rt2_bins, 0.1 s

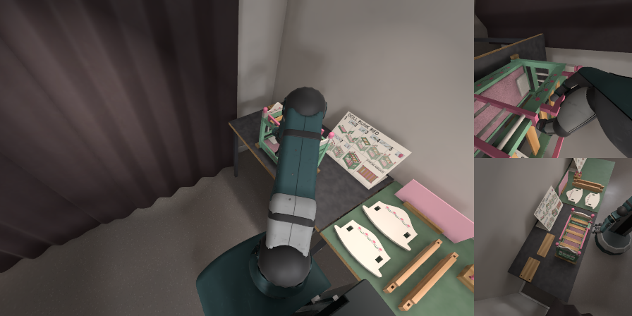R 567 -429 317, 4 -70 -71, 99 10 -5, 26, tips 15 20 124, 15 77 125, 6 43 74. Base. Camera 9 139 1050, 57 -29 -77, -45 -89 0

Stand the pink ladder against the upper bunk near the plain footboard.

0 128 137 137 130 128 129 190 128 128 128 128 128 128 128 128 128 128 128 128
